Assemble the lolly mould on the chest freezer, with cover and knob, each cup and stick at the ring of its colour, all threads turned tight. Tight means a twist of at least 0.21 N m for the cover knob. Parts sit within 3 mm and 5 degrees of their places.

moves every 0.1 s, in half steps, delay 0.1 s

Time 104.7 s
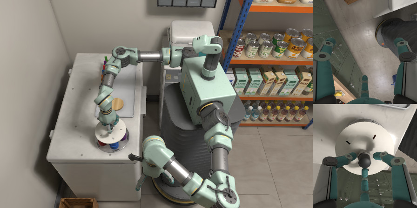C552 R444787430500600501596500473047t500469646i527516646m473515646e460719499 L504746345500600500479500598142t500582647i571459647m429459647e562705309

R501498502500358500500
R501498504500358500500
R503496503500360500500
R503498503500360500500
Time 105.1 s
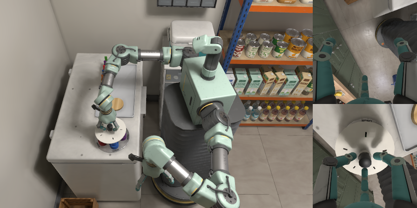C552 R444787430500600501583500556047t500469646i527516646m473515646e461714498 L504746345500600500479500598142t500582647i571459647m429459647e562705309

R502496501498358501500
R503498503499358498500
R501496504499358498500
R501498504500358500500
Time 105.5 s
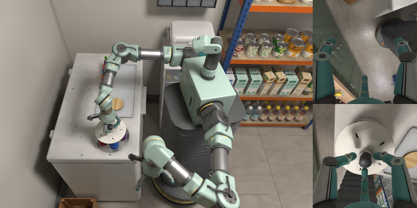C552 R444787430500600500511500599047t500469646i527516646m473515646e461711497 L504746345500600500479500598142t500582647i571459647m429459647e562705309

R501498502498358501500
R502498501500358500500
R502496501500358500500
R503498503500358500500
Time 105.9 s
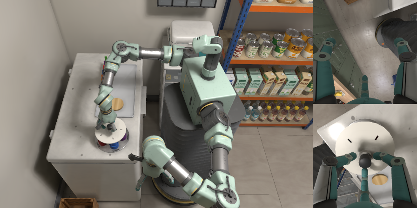C552 R444787430500600500431500572047t500469646i527516646m473515646e462708496 L504746345500600500479500598142t500582647i571459647m429459647e562705309

R501498504500362500500
R501498504500374500500
R501496502500392500500
R502496501500418500500
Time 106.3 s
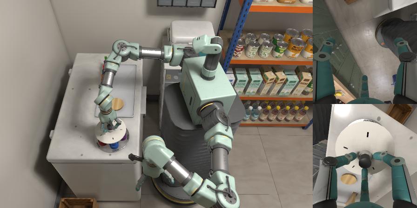C552 R444787430500600500400500498047t500469646i527516646m473515646e462706496 L504746345500600500479500598142t500582647i571459647m429459647e562705309

R502498501500440500500
R503498503500466500500
hold
hold
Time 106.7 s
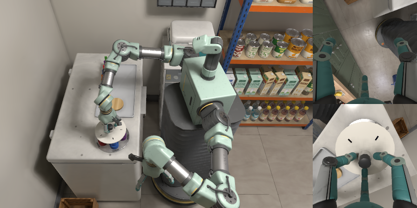C552 R444787430500600500407500464047t500469646i527516646m473515646e462705495 L504746345500600500479500598142t500582647i571459647m429459647e562705309

hold
Rt500503500i497498500m503499500
R501496504t500511500i491494500m510495500
R501498504t500506498i491495497m509495497
R501500504500502500500t500501500i499499500m501499500
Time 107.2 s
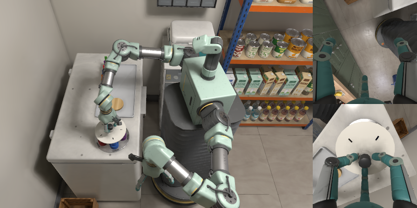C552 R444787430500600500407500464035t500475646i522513646m478513646e462705495 L504746345500600500479500598142t500582647i571459647m429459647e562705309

R502504501500514500500t500503501i497499501m503498501
R502504501500532500500t500511497i487493495m513492495
R502502501498558501500t500523489i473484483m528484483
R503500503498580501500t500529483i465480473m535480472
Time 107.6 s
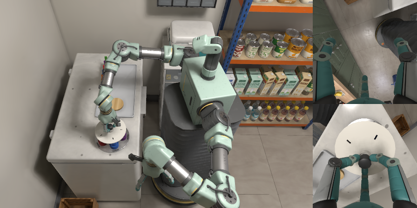C552 R444788430500600500403500475027t500479646i518510646m482511646e462706495 L504746345500600500479500598142t500582647i571459647m429459647e562705309

R503498503498606501500t500527484i467482475m533480474
R502496501500624500500t500521489i473485482m527482481
R502496501500638500500t500518491i476487485m523484485e496520499
R502496501500640500500m523483485
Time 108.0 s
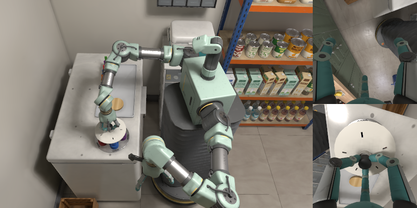C552 R444788430500600500408500539025t500480645i518510645m483511645e462707496 L504746345500600500479500598142t500582647i571459647m429459647e562705309

R503496503498642501500t500519490i474486484m525482483
R503496503500640500500t500522488i471484480m528480480
R503496503500642500500t500525486i468483477m531479476
R502496501500640500500t500526484i467482475m532478474
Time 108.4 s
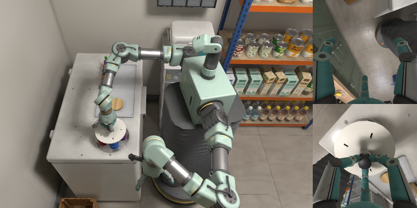C552 R444788431500600500470500595024t500480645i518510645m483511645e461710497 L504746345500600500479500598142t500582647i571459647m429459647e562704309

R502496501501642502500t500524487i470484479m529480478
R502496501501640502500t500526484i467482475m532478474
R502496501501642502500
R502496501500640500500
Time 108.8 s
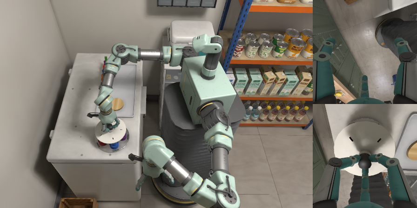C552 R444788430500600500553500585024t500480645i517510645m483511645e461713497 L504746345500600500479500598142t500582647i571459647m429459647e562704309

R502496501500642500500
R502496501500640500500e499530502
R502496501501640502500
R502496501500640500500
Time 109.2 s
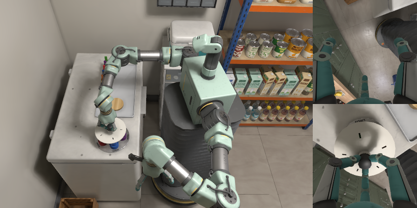C552 R444788430500600500599500515024t500480645i517510645m483511645e460717498 L504746345500600500479500598142t500582647i571459647m429459647e562704309

R502496501500642500500
R502496501500642500500
R502496501500642500500t500526485i466483475m531477474
R502496501500640500500
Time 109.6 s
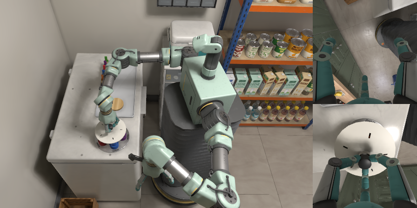C552 R444788430500600500575500434024t500480645i517510645m483511645e460722499 L504746345500600500479500598142t500582647i571459647m429459647e562704309

R502496501500640500500
R501496502500638500500
R501496502500626500500t500524487i470485479m529479478
R501496502500608500500t500526484i468483475m532478474
